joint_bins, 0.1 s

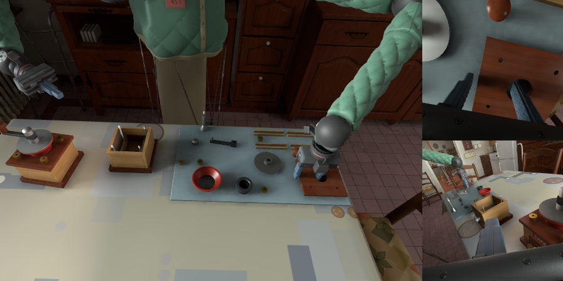R joints 81 131 -119 139 -5 33 59, 324 -470 183, 70 68 -22, 70 -72 0, 0. L joints 93 50 -116 108 84 -67 42, 719 268 31, 0 0 -100, 27 96 0, 63. Torso joints 649. Base. Camera 1078 -176 716, -63 19 -75, 26 97 3

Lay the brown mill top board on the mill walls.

128 128 128 128 128 128 128 0 128 128 128 128 128 128 128 145 128 128 128 128
